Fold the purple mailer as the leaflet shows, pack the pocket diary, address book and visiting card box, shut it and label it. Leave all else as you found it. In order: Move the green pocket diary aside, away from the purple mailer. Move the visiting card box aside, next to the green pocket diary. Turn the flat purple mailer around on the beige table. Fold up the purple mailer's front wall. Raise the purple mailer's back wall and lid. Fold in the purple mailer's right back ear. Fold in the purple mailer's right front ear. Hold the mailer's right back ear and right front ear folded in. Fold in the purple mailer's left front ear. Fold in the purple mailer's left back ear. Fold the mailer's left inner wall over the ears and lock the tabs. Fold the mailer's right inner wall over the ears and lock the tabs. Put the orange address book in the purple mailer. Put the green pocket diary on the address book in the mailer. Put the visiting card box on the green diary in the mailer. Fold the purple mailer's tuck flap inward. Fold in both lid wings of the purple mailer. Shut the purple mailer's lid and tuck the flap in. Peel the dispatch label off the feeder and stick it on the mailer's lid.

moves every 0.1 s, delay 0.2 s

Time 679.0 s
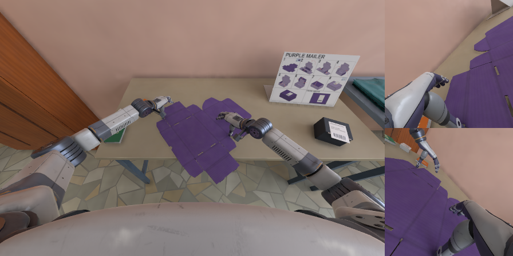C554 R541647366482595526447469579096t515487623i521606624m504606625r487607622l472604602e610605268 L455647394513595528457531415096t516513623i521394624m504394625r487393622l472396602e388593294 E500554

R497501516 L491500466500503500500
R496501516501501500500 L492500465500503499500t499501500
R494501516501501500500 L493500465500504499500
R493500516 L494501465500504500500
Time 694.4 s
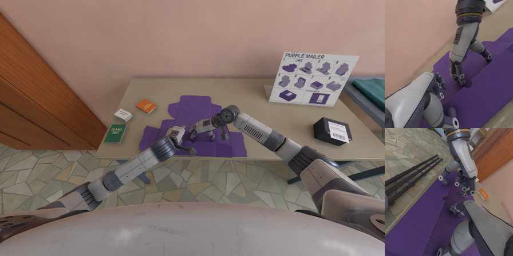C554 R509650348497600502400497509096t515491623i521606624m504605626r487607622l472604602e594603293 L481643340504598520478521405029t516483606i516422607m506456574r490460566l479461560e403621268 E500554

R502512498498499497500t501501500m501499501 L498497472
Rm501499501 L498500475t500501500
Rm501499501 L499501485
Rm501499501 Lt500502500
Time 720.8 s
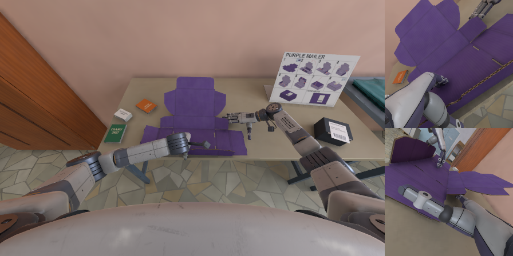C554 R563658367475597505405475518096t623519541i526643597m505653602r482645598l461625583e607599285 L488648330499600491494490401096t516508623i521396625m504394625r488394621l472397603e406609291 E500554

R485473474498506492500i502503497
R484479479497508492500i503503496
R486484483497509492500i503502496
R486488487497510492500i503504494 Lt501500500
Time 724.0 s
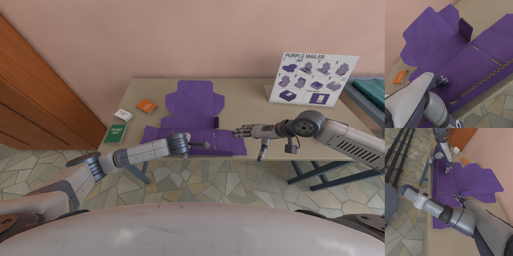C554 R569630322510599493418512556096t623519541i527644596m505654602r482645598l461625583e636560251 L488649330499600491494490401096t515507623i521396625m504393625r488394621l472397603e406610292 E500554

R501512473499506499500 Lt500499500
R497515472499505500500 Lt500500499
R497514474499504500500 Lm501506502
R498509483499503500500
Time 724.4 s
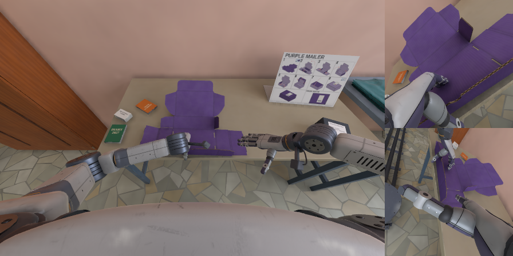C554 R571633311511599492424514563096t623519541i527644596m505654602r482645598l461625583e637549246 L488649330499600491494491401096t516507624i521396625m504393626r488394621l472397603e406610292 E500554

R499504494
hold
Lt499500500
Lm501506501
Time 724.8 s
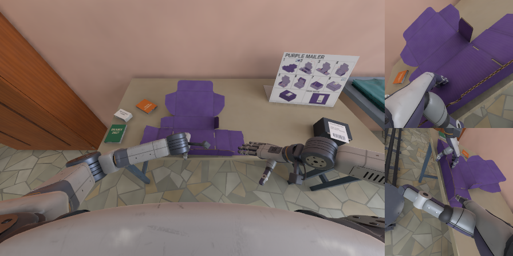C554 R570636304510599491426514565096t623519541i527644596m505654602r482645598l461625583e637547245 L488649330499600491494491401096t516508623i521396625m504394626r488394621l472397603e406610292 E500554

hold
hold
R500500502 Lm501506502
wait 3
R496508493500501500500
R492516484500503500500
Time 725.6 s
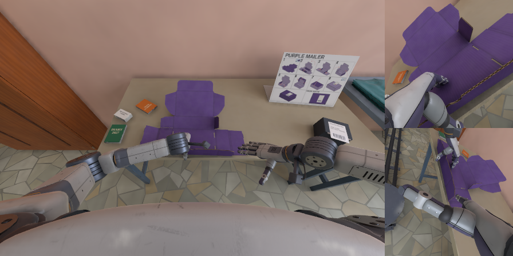C554 R570636304510599490426514565096t623519541i527644596m505654602r482645598l461625583e637547245 L488649330499600490494490401096t515509623i521396625m504393625r488394621l472397603e406610291 E500554

R489521478500504500500 Lm501506503
R488520481500503500500 Lt500499500
R481514498
R475509519500498500500
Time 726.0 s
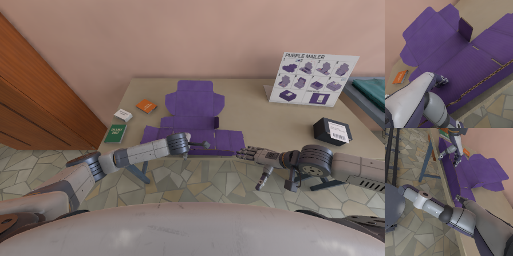C554 R567642298510599490428514568096t623519541i527644596m505654602r482645598l461625583e637550246 L488649330499600490494490401096t515509623i521396625m504393625r488394621l472397603e406610292 E500554

R481504539500494500500
R490502548500490500500
R491500547500488500500m498501499r503500499
R486499541500486500500m496502497r505500500 Lt501500500
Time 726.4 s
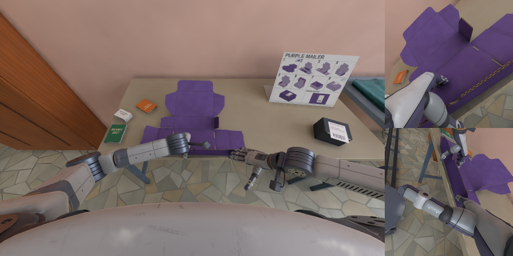C554 R560645306511599491426514565096t623519541i527644596m506652603r480645597l461625583e635567252 L488649330499600491494491401096t515508623i521396625m504393625r488394621l472397603e406610292 E500554

R483499532500486500500m495503496r502500500
R483498525500486500500m495504494r499500500
R485498520500487500500m498504494e488515524
R487497518499487499500i501504494m502501499
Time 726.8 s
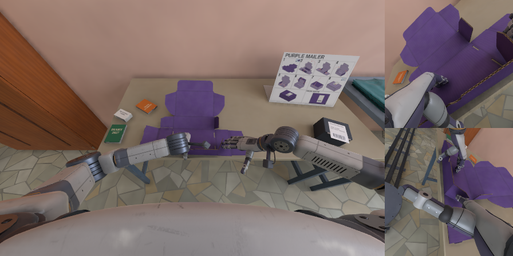C554 R554645321512599493415514550096t623519541i527644596m502653602r484645597l461625583e629579262 L488649330499600491494491401096t516508623i521396625m504394625r488394621l472397603e406610292 E500554

R487497516499487498500i501504494m503498503
R487496515499487497500m503497504 Lm502506502
R487495514499487496500i501504494m502498503
R488495515499487495500
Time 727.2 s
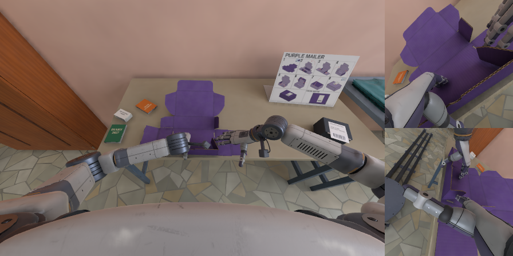C554 R549643327515599494407516534096t623519541i527644596m503655600r482645597l461625583e624584271 L488649330499600491494491401096t516508622i521396625m504394625r488394621l472397603e406609292 E500554

R487494514498487494500 Lt499500500
R486494511498488493500i501504494
R484493506499488493500i502504494
R484494500500489493500
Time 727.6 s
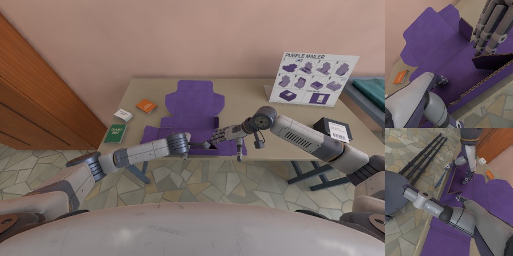C554 R544641332523597496404523517096t623519541i527645595m504654602r482645597l461625583e617587281 L488649330499600491494491401096t516508622i521396625m504394625r488394621l472397603e406609292 E500554

R488496488500489495500i502504494
R494498481500491498500i501504494
R503495494500500502500i501504494
R511490514500509504500i501503495
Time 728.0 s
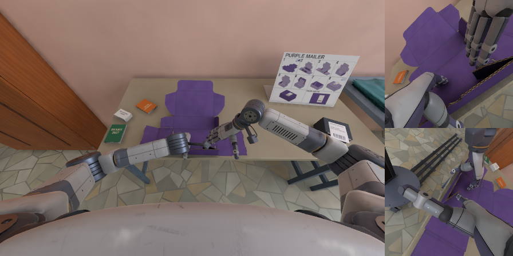C554 R539638330531595500405531502096t623519541i528648591m504654602r482645597l461625583e614588286 L488649330499600491494491401096t516508622i521396625m504394625r488394621l472397603e406610291 E500554

R517485526500511509500i504501498
R519483526500507513500i502498503
R519484520501503516500i500496505
R515487513502501516500i498497504 Lm501506501
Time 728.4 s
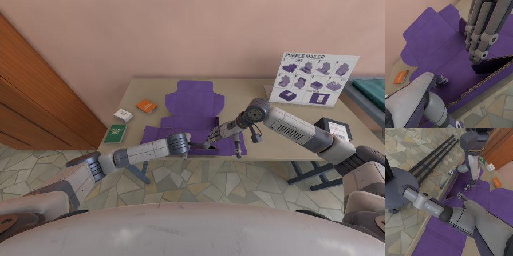C554 R543634335523597498403523511096t623519541i529650588m504654602r482645597l461625583e618585283 L488649330499600491494491401096t515508622i521396625m504394625r488394621l472397603e406609291 E500554

R510492511502501517500i498499502
R505496512500500517500
R499499515497501517500 Lm501506502
R492501516495502516500i500500499
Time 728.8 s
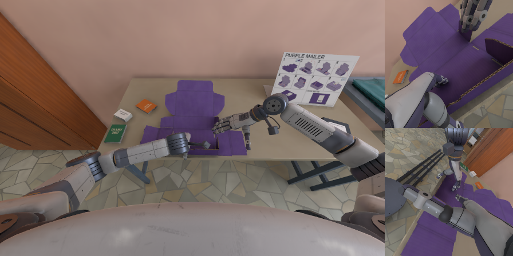C554 R548629340501600500401501513096t623519541i527645595m504654602r482645597l461625583e622584277 L488649330499600490494490401096t515508622i521396625m504393624r488394621l472397603e406610292 E500554

R486502515492503515500 Lm501506503
R483502514490503514500
R480502514488502512500i500503496
R478502514487502511500
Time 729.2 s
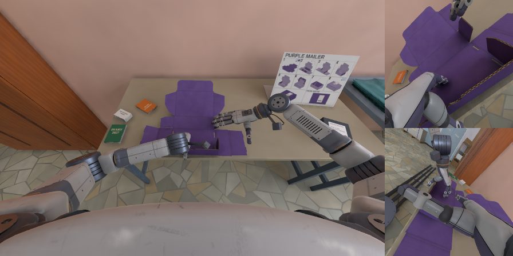C554 R543629345479597492403480516096t623519541i527643597m504654602r482645597l461625583e618589279 L488649330499600490494490401096t515508622i521396625m504393625r488394621l472397603e406610292 E500554

R476502514487502511500 Lt501500500
R475503513487503510500i500501498
R474503513486503510500
R475503512486503509500
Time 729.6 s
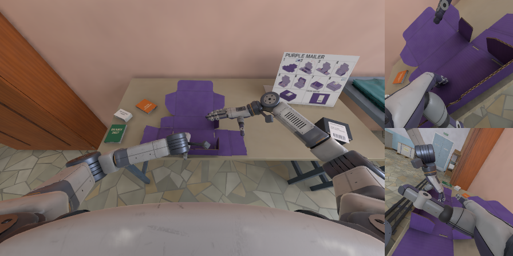C554 R534629349464590477408469523096t623519541i527646595m504654602r482645597l461625583e609595286 L488649330499600490494490401096t516508622i521396625m504394625r488394621l472397603e406609292 E500554

R478503510489502507500e481506515
R483502508492501505500i501503496
R491502505495501503500
hold
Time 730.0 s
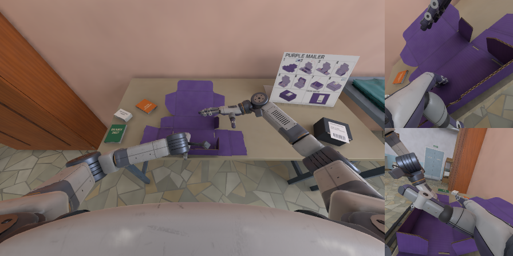C554 R524630353453580463413464532096t623519541i527643597m504654602r482645597l461625583e601598292 L488649330499600491494490401096t516508622i521396625m504394625r488394621l472397603e406609291 E500554

R500501501 Lt499500500
hold
hold
Ri497489511m500490510r502489511
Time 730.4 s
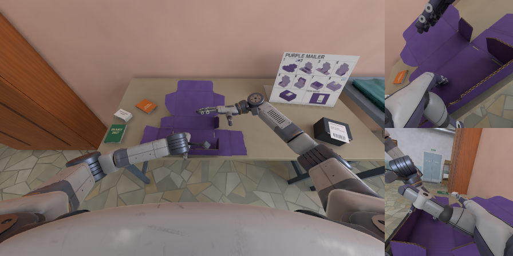C554 R522629353451578461414463534096t623519541i527645595m504654602r482645597l461625583e600598293 L488649330499600491494490401096t516508622i521396625m504393625r488394621l472397603e406609292 E500554

Ri496491510m499488512r503488511
Ri496489511m499487511r503488511
Ri499488509m499486510r501487509 Lm501506502
Ri500487509m499486509r499486509
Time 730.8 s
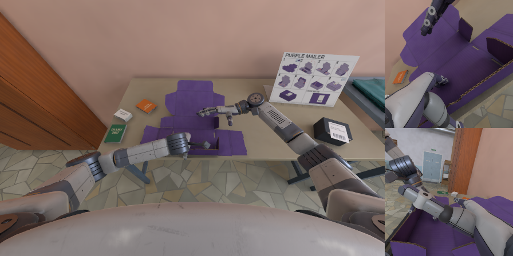C554 R523630353451578461414463534096t623519541i523634608m504642613r485633608l461625583e600598293 L488649330499600491494490401096t515508622i521396625m504393625r488394621l472397603e406609292 E500554

Ri500487508m500485508r499486508
Ri499486507m500485507r500485507
Ri499486506m500484506r501485506
Rm500484505r501485505
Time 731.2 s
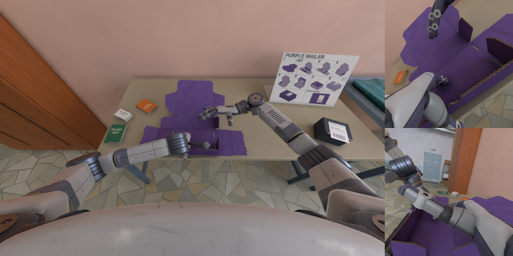C554 R523630353451578461414463534084t623519541i523612621m503623624r485616619l461625583e600598293 L488649330499600491494490401096t515508622i521396625m504394625r488394621l472397603e406609292 E500554

Rm500484504r501485504
Rm500484503r501484503 Lt501500500
Rm500486501r501486501
Ri500502499m500489500r501490500
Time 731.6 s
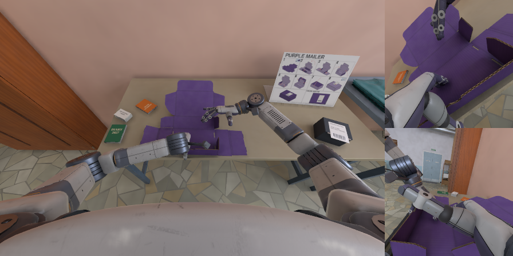C554 R523630353451578461414463534068t623519541i522601626m503603630r486596625l461625583e600598293 L488649330499600491494490401096t515508622i521396625m504394625r488394621l472397603e406609292 E500554

Rm500492499r501493499
Rm500494499r501494499
Rm500495498r500495499
Rm501495498r500496498
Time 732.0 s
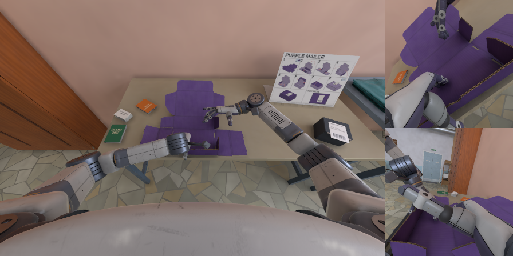C554 R523630353451578461414463534060t623519541i522599626m503590629r487584624l461625583e600598293 L488649330499600490494490401096t516508622i521396625m504394625r488394621l472397603e406609292 E500554

Rm501495498r500496498 Lt499500500
Ri500505499m500495498r500496498
hold
Ri500503499m500498499
Ri500497500
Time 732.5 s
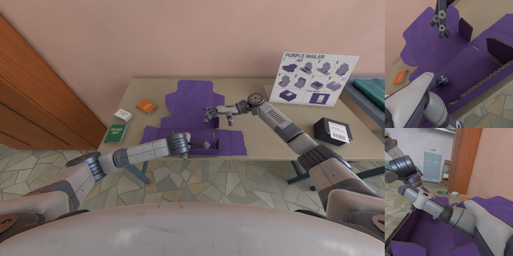C554 R523630353451578461414463534058t623519541i522601626m504583626r487578622l461625583e600598293 L488649330499600490494490401096t515508622i521396625m504394625r488394621l472397603e406609292 E500554

Ri500496501
Ri500494501
Ri500493501
Ri500495501
Ri500495500
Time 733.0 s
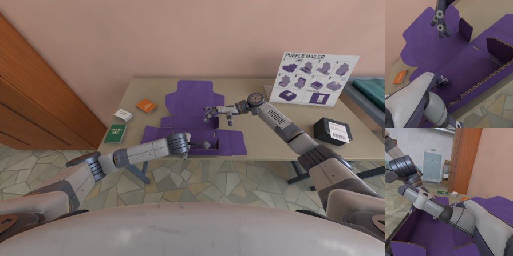C554 R523630353451578461414463534055t623519541i522596626m504582626r487577622l461625583e600598293 L488649330499600491494490401096t515508622i521396625m504394625r488394621l472397603e406609292 E500554

Ri500496500
hold
Ri500496500 Lt501500500
Ri500496499
hold
Ri500496499
R500501502
R501501504496500500500 Lm502506502
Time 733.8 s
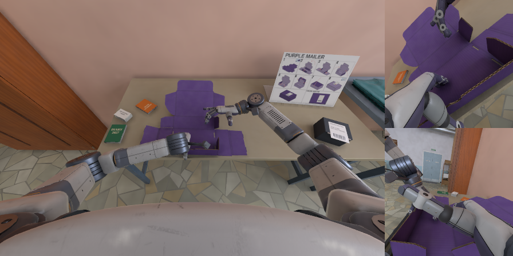C554 R523630353451578461414463534050t623519541i521585626m504582626r487577622l461625583e600598293 L488649330499600490494490401096t516508622i521396625m504394625r488394621l472397603e406609292 E500554

R501502507492500500500 Lm502506503
R502502509489500500500
R502502510487500501500 Lt499500500
R503502511486500501500 Lm501506502
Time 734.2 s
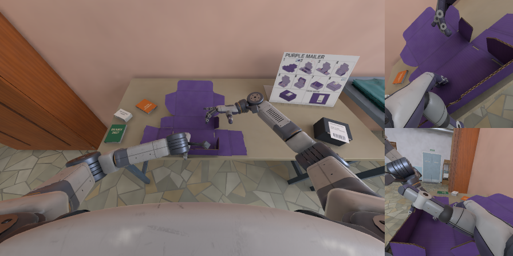C554 R523630355451575455414466537049t623519541i521583625m504582626r487577622l461625583e597598296 L488649330499600491494491401096t516508622i521396625m504394626r488394621l472397603e406609292 E500554

R502503510485500501500
R502503509486500500500
R503504508486500500500
R503504508486499500500
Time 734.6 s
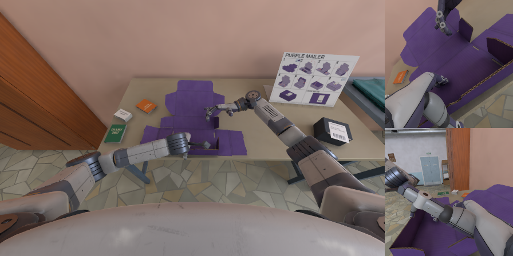C554 R524630357450564441414473543049t623519541i521583625m504582626r487577622l461625583e591597301 L488649330499600491494491401096t515508622i521396625m504394626r488394621l472397603e406609292 E500554

R503506505487499500500
R501510496491500500500
R500515486
R500516481503500500500 L500509497
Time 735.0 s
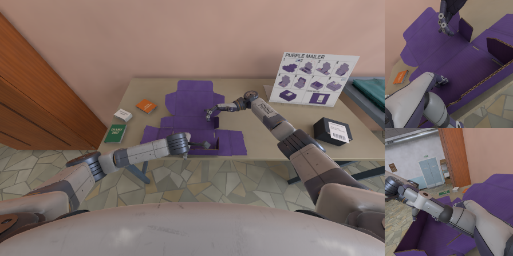C554 R525631358451553431414480546049t623519541i521583625m504582626r487577622l461625583e586596305 L488649330499600491494491401096t515508622i521396625m504394626r488394621l472397603e406609291 E500554

R500515481507500500500
R500511486510500500500e518506483
R500508490510500500500 Lt501500500m501505501
R500507493510500499500l498501498
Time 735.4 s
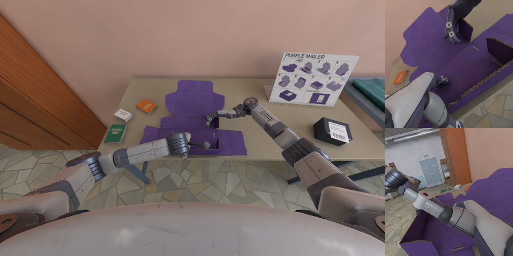C554 R525637351450558435414476545049t623519541i521583625m504582626r487577622l461625583e591600298 L488649330499600491494491401096t515508622i521396625m504394626r488394621l472397603e406609292 E500554

R499507493510500499500l496502496
R500506494510500500500l495502496
R500506494510500500500l496502496
R500506495510500500500l498503495
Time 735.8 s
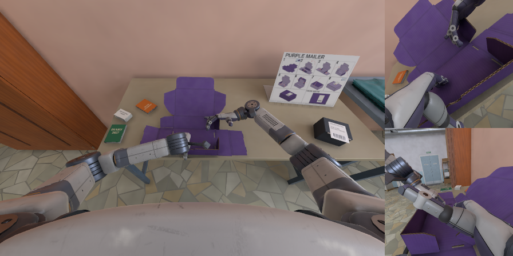C554 R525639348451568445413471541049t623519541i521583625m504582626r487577622l458626581e596601293 L488649330499600490494490401096t516508622i521396625m504393625r488394621l472397603e406609292 E500554

R499506495510500500500l501503495
R500506495510500500500l505503495
R500506495509500500500l507502498
R500507496510500500500l507502498 Lm501506502
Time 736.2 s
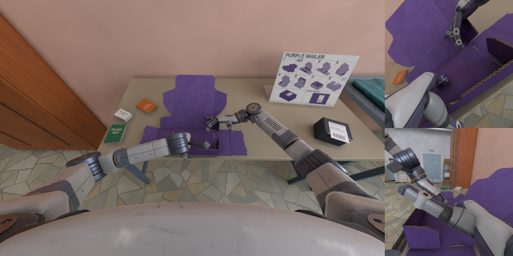C554 R525641346452575455413466536049t623519541i521583625m504582626r487577622l458628578e600603289 L488649330499600490494490401096t516508622i521396625m504393625r488394621l472397603e406609292 E500554

R500507496510500500500l504501499 Lm502506503
R500508496510500500500l500498503
R499508496510500500500l495495507
R499508496510500499500l494492510
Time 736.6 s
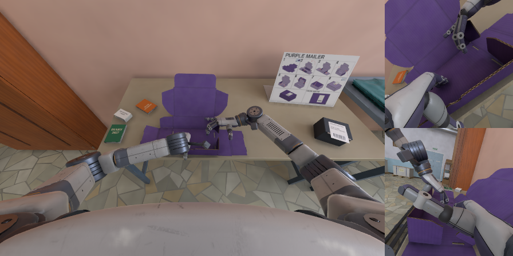C554 R525644345452581466413461531049t623519541i521583625m504582626r487577622l464629577e602604284 L488649330499600490494490401096t516508622i521396625m504394625r488394621l472397603e406609292 E500554

R500508496510500499500l495490511
R500508497510500500500l495492509 Lm501506502
R499509497510500500500l498495505e506502490
R499509497510500500500l500501499e506501490
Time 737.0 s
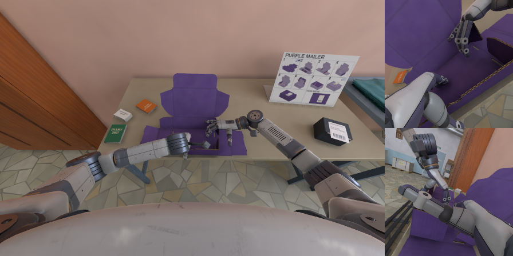C554 R524647344452585478413458525049t623519541i521583625m504582626r487577622l457619590e604605280 L488649330499600491494490401096t516509622i521396625m504394625r488394621l472397603e406609292 E500554

R499509497510500500500l505505495
R498509498510500500500l509505495 Lt499500500
R497509498510500500500l510505494
R497508499509500500500l507505493
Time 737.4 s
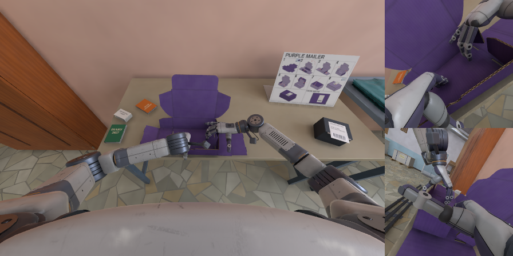C554 R524650343453588491413455519049t623519541i521583625m504582626r487577622l461621587e606606276 L488648330499600490494490401096t516509622i521396625m504394625r488394621l472397603e406609292 E500554

R498508499508500500500l501505493
R498508500506500500500l493502497
R498508500505500500500l492498503
R498509500505500500500l493496505
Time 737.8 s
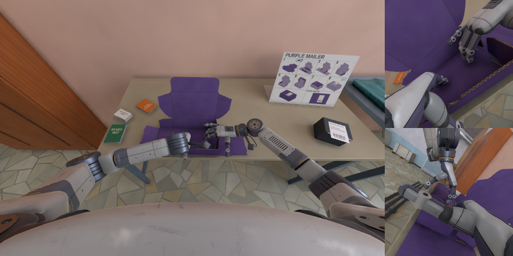C554 R523652342453588501413453513049t623519541i521583625m504582626r487577622l465627580e606608273 L488648330499600491494490401096t515509622i521396625m504394625r488394621l472397603e406609292 E500554

R499511500505500500500l493495505
R499513500504500500500l495495506 Lt500499500
R499513502503501500500l498496505 Lm501506502
R500511502l504498504
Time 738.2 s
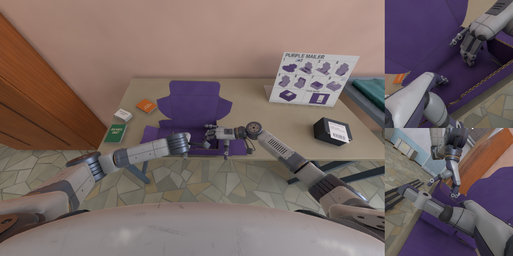C554 R522655343453588508413452509049t623519541i521583625m504582625r487577622l455622585e605609271 L488649331499600491494490401096t515508622i521396625m504393625r488394621l472397603e406609292 E500554

R500511502499500499500l508500501
Rm498499501l510505494 Lt500502501
Rm498498501l510505494 Lt500504501
R500510501i499499500m497497502l505504494
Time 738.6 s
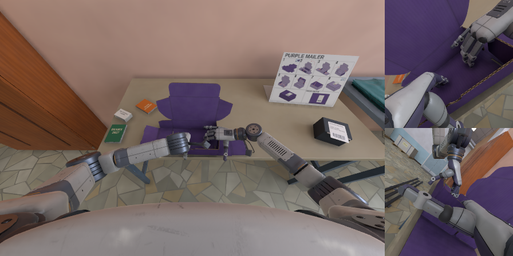C554 R522655343453588511413452508049t623519541i521583625m505583625r487577622l463621587e605610271 L488649331499600490494490401096t515508623i521396625m504393625r488394621l472397603e406610292 E500554

Rt493503520m498496502l498503496
Rt492509523i499498500m499495503l492500499
Rt486522528i500499500m500494502l492498502 Lm501508502
Rt487524518m501494501l494494507
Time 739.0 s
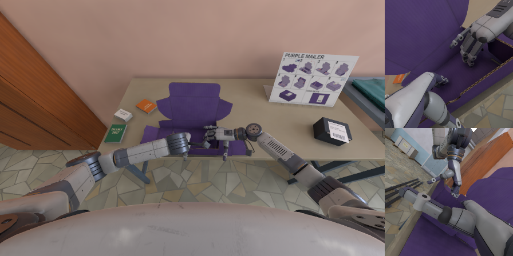C554 R522655343452587511413451508045t619522557i520583625m503583626r487577622l464626581e605610270 L488649331499600490494490401096t515513623i521396625m504392625r488394621l472397603e406610292 E500554

Rt489520511i500501500m502493500l494495506
Rt493511504m502493499l495495505
Rm502493498l499497503 Lm501508502
Rt498503500m501493497l504501500
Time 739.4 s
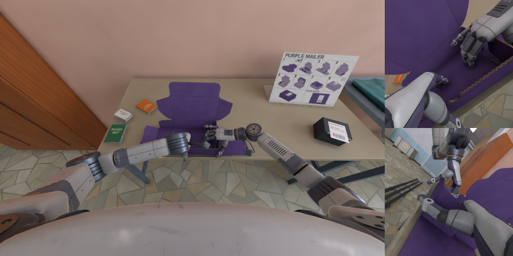C554 R522655343452587511413451508021t605547575i521583625m504582626r487577622l455620588e605610270 L488649331499600490494490401096t515513623i521396625m504393625r488394621l472397603e406610292 E500554

Rt499502499l508505495 Lm501509502
Rt500502498i501500500l509506493
Rt500502498m500492499l509505494
Rt500502498m499492501
